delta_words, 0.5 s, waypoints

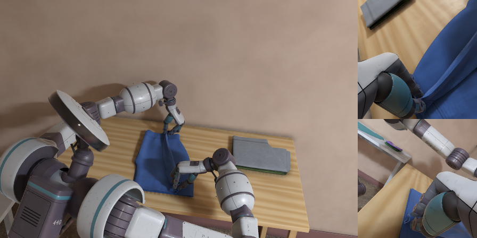R 57 1181 1382, -38 92 6, -91 -39 15, 0, tips 20 45 154, 29 63 155, 6 61 153. L 6 1185 1821, -39 92 5, -91 -39 15, 0, tips 22 -43 154, 28 -65 156, 6 -62 154. Base. Camera 1224, 3 52 86, 100 -5 0

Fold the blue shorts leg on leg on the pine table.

R right 3 down 3 near 1 tipright 1t504526490i500482493m500496498 L right 1 down 2 tipright 2t502471489i501519492m500505497 B500500500
